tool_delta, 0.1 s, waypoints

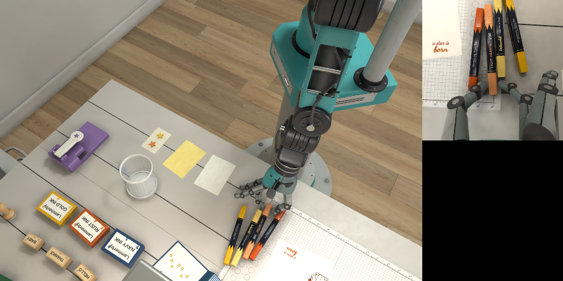R 137 867 376, -24 90 -37, -89 -4 46, 18, tips 0 -17 122, 19 82 112, 0 16 123, -19 82 112. Camera 1647, -1 83 56, 100 1 0

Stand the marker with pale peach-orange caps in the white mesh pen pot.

R500491500497500507501t500499499i500504496m500500500r500504496
